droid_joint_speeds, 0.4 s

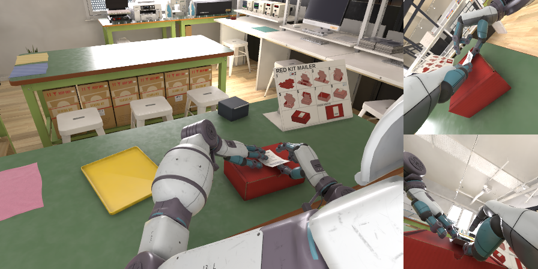R joints 6 15 -24 123 -86 -35 95, 591 -117 119, 89 -1 -46, 45 -20 87, 21, tips 22 28 152, 23 83 155, 9 54 87. L joints 59 31 -45 97 75 -65 -62, 682 12 48, 22 -15 -96, 10 99 -13, 36, tips 72 -128 91, 39 -178 118, 7 -189 126. Torso joints 466. Base. Camera 54 486 685, 75 -41 -53, -48 -88 -1

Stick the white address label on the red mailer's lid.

[-0.03, 0.00, 0.00, 0.02, -0.02, 0.00, 0.00, 0.81, 0.001, 0.004, 0.001, 0.000, 0.000, 0.000, 0.000, -0.001, 0.012, 0.00, 0.00, 0.00, 0.00, 0.00, 0.00, 0.00, 0.83, 0.000, 0.000, 0.000, -0.001, 0.003, 0.004, 0.000, 0.000, 0.000, 0.000, 0.000, 0.000, 0.000]
